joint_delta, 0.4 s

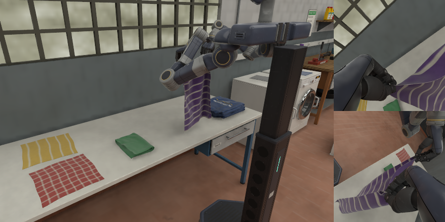R joints 33 79 -53 82 103 -104 -59, 467 -112 1318, 9 0 -100, -34 94 -3, 0, tips 15 48 121, 17 59 126, 3 55 124, -13 51 122, -28 53 109. L joints 28 64 -52 122 31 -115 50, 464 123 1316, 17 0 -98, -98 0 -17, 0, tips 14 -41 125, 21 -51 126, 4 -49 124, -12 -47 122, -28 -49 109. Torso joints 810. Base. Camera -591 1082 1611, 72 -57 -40, -62 -79 0

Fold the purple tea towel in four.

Rt505523486i503480492m501493497r500500500 Lt506463480i498522489m501508496r500500500l500499500 B500500500
